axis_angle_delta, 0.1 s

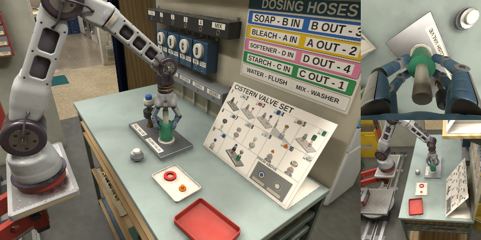R 779 -55 105, 0 0 -100, -88 47 0, 43, tips 20 -28 145, 18 31 147, -18 30 147, -18 -28 147. Camera 350 -830 621, 47 73 -49, 84 -54 0

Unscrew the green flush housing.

position: 0.0 0.0 0.0; rotation: -0.06 0.04 1.00 7.8; gripper: 4.3; thumb: 0.0 -0.2 0.0; index: 0.0 0.0 -0.1; middle: 0.0 0.0 -0.1; ring: 0.0 -0.2 -0.1
